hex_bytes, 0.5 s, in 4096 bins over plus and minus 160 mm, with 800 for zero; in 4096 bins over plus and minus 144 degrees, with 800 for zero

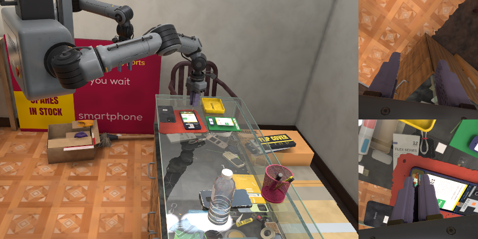R 136 704 1389, 0 100 0, 62 0 -79, 9. L -234 662 1650, 0 100 0, 83 0 56, 50. Base. Camera 1723, 5 50 87, 100 -9 0

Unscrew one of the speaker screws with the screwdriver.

8017F48007FE7FF482FFF800800800800800800771800800800
